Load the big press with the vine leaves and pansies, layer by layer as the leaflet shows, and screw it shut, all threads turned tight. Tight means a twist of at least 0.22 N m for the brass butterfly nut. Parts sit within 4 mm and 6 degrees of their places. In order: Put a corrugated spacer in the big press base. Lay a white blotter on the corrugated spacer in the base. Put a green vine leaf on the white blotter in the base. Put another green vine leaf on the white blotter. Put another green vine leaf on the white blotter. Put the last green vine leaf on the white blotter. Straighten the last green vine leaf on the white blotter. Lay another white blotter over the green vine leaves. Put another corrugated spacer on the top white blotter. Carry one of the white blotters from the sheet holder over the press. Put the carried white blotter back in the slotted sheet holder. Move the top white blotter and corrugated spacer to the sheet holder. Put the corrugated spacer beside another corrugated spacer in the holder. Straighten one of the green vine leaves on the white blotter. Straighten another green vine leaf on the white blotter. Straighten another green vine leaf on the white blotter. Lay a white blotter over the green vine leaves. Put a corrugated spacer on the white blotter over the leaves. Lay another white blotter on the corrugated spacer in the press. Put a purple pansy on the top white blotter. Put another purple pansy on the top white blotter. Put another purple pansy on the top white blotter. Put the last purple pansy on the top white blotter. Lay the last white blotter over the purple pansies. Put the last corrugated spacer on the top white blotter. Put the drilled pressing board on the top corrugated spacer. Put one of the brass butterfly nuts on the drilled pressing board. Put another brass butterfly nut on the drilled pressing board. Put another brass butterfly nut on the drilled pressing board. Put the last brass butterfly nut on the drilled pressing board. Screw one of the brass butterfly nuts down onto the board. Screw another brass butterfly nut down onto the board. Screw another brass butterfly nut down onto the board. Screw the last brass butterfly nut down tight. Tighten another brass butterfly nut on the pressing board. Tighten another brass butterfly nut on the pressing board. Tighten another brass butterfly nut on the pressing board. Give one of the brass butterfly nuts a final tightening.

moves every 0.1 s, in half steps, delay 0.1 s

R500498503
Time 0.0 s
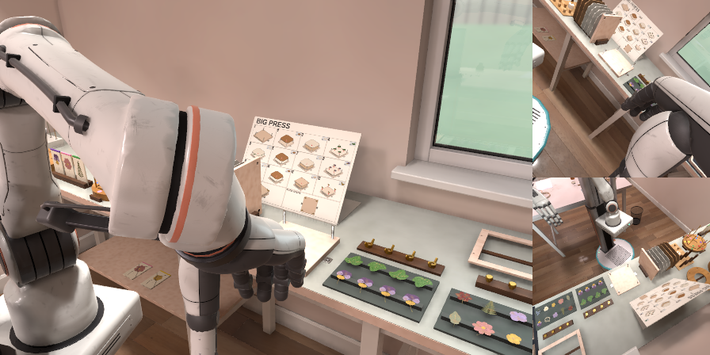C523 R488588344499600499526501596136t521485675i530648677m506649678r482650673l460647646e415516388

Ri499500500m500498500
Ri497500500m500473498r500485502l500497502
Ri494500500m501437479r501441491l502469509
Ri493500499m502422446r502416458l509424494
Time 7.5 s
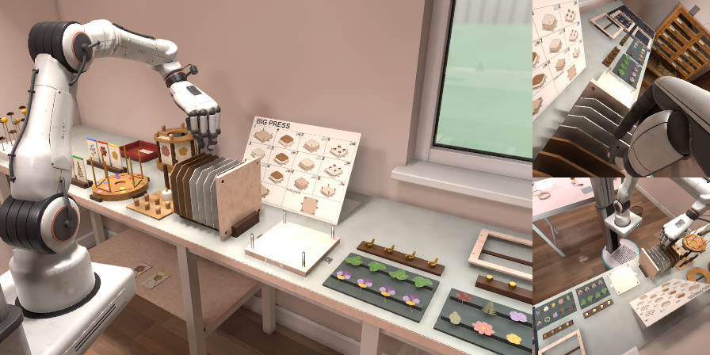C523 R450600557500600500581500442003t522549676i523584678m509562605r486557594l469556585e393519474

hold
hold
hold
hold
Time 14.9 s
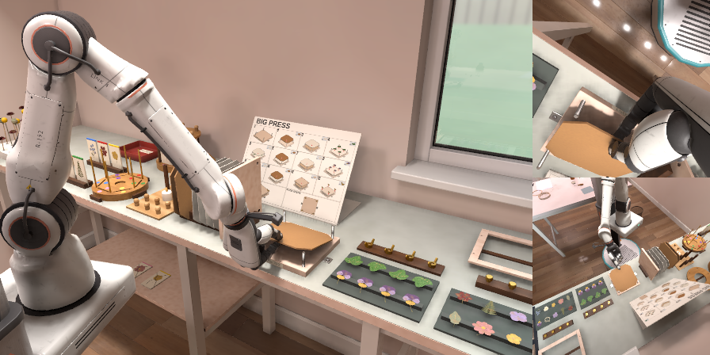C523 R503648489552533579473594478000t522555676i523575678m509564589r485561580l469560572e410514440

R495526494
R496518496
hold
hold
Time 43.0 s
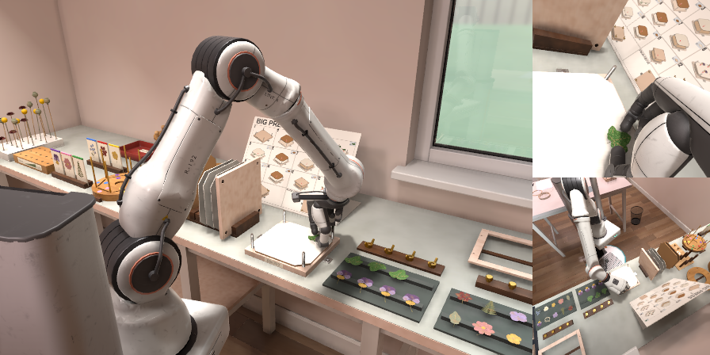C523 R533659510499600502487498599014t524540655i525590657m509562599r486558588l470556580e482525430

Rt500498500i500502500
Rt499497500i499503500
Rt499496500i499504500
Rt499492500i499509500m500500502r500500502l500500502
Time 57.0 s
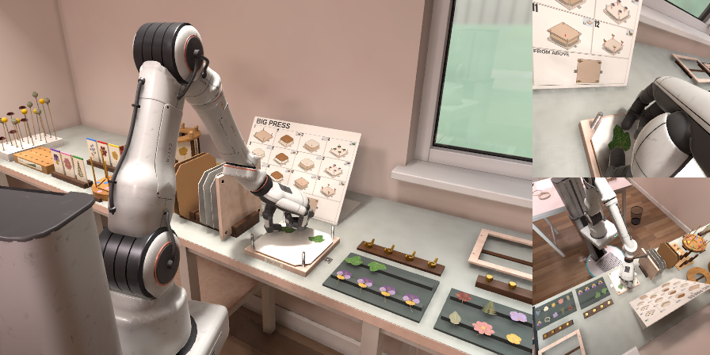C523 R511659525500599516598497521019t524538654i524594656m509562599r486558588l469556579e456519438

Rt500499500i500501500
Rt500498500i500502500
Rt500497500i500503500
Rt499496500i499505500m500500501r500500501l500500501
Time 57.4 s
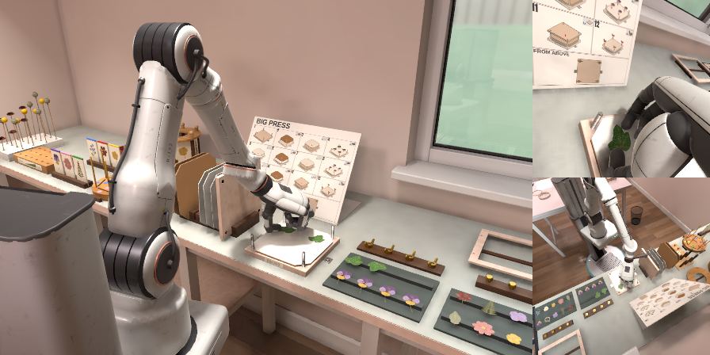C523 R511659525500599516598497521021t524536655i524595656m509562599r486558588l469556579e456519438

Rm500500504r500500503l500500502
Rt500498500
Rr500500502l501500502
hold
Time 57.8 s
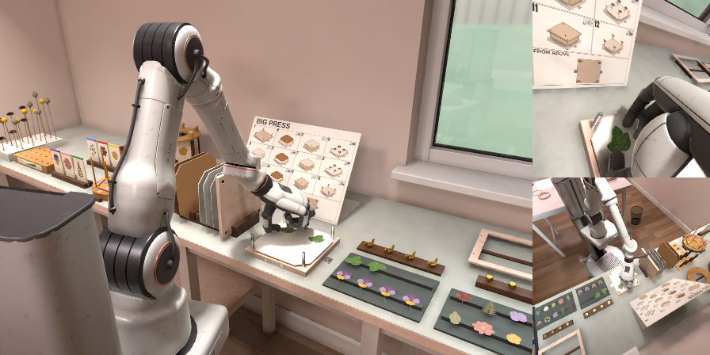C523 R511659525500599516598497521026t523533655i523600656m509562602r486558590l469556581e456519438

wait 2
R500486497
R500468497
R500444497500502500500m500500501r500500501l500500501
R507428493499510501500m500500502r500499502l500500502
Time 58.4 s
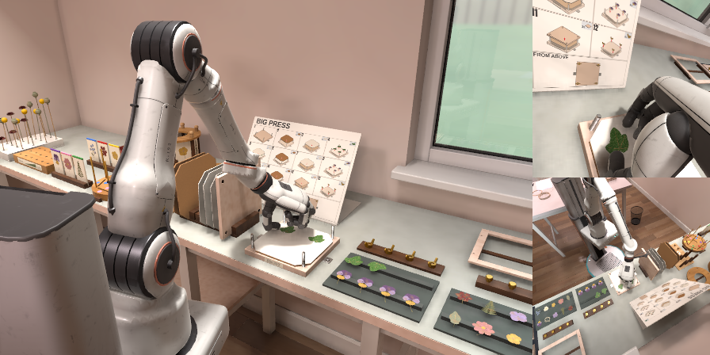C523 R511656525500599516598497521026t524533655i523600656m509562603r486558591l470556582e455518436

R529434475497532500500
R551450455496558501500
R570476434491578503500m500500501r500500501
R583494425490588504500
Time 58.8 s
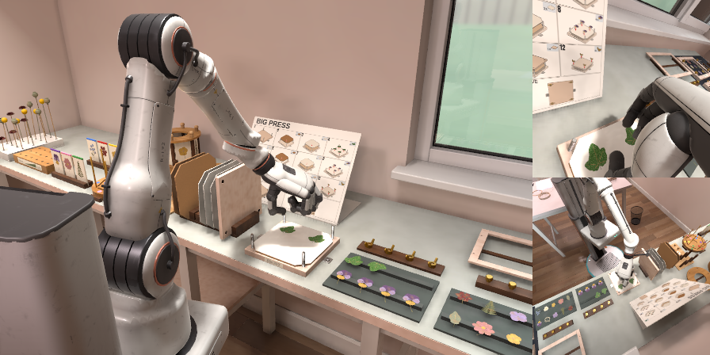C523 R518642520503599515600497497026t524533655i523600656m509562605r486557593l469556584e454516430

R592502422490592504500
R593502421490594504500
R595504420490594504500
R593506421491592505500
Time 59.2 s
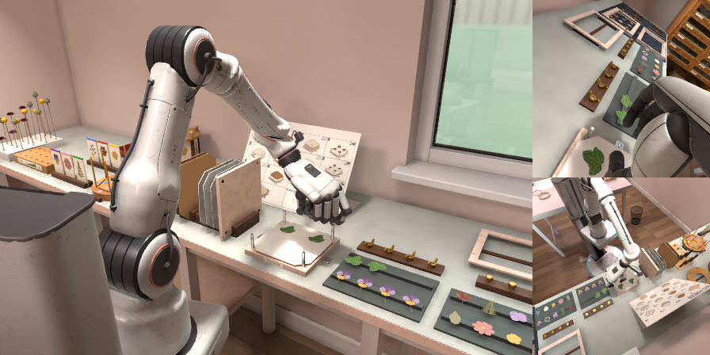C523 R537642503506600506577499436026t524533655i523600656m509562605r486557594l469556584e463522440

R592512422493590507500
R587520426496586507500
R570536440497572506500
R551550455497556503500
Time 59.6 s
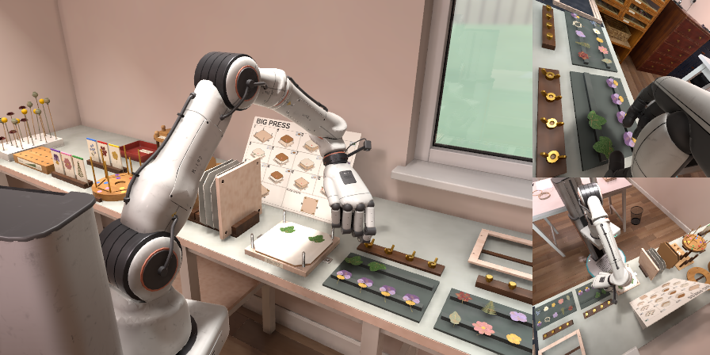C523 R557644487502600499521498402026t524533655i523600656m509562605r486557594l469556584e483535448

R534552469499534501500
R522540479500512500500
R510520488
R502506496499500499500
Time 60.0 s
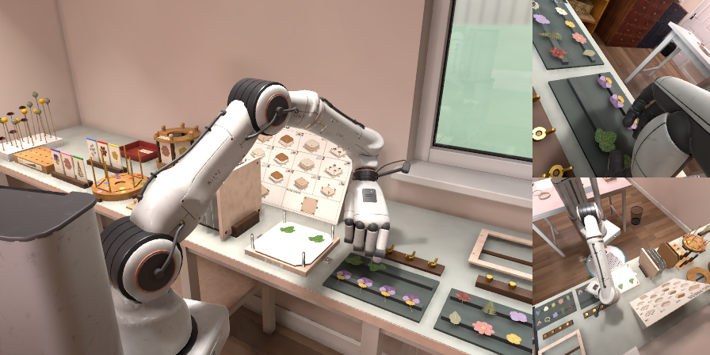C523 R565654480499600498493497400026t524533655i523600656m509562605r486557594l469556584e494547450

hold
hold
hold
hold
hold
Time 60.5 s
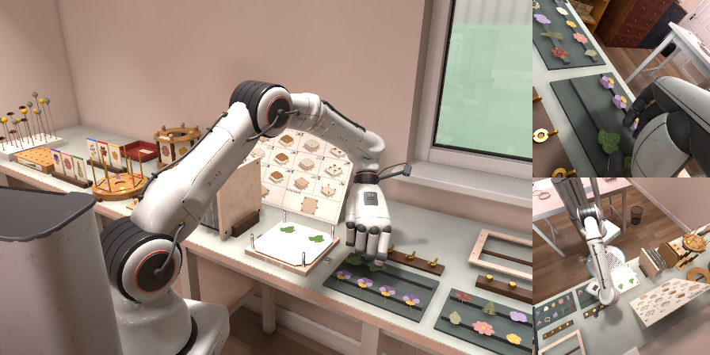C523 R566656479500600497493497400026t524533655i523600656m509562605r486557594l469556584e495548450

hold
R496496498
hold
R499498499
hold
R500508497
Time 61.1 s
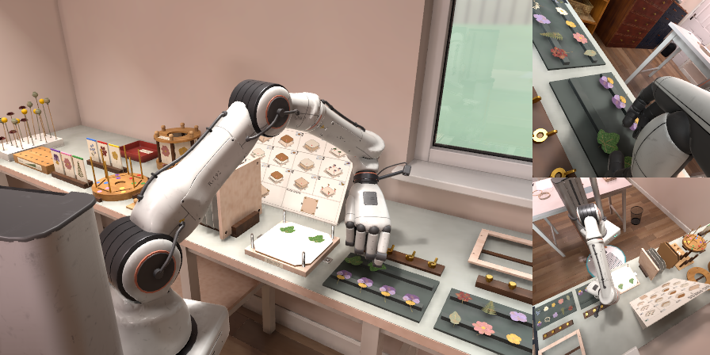C523 R565655479500600497493497400026t524533655i523600656m509562605r486557594l469556584e495547450

R503522494501500499500
R503530494
R502526496
R500516497
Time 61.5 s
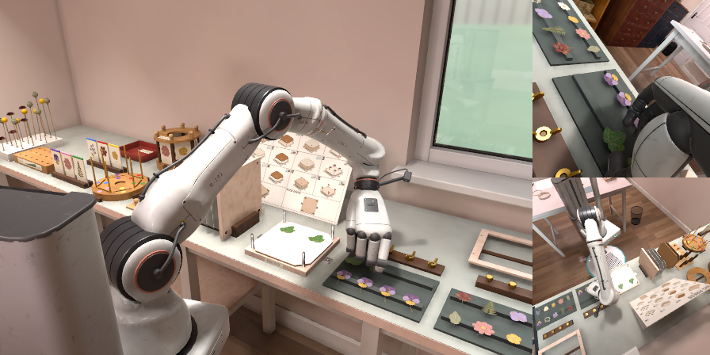C523 R566660479500600497493497400026t524533655i523600656m509562605r486557594l469556584e496549450

hold
hold
hold
Rt500507500i500495500
hold
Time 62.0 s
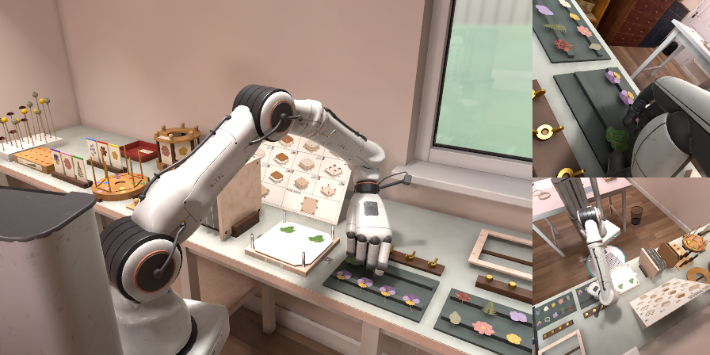C523 R566662479500600497493498400026t524533655i523600656m509562605r486557594l469556584e496550451

hold
Ri501495500
hold
Rt501501500i501495500
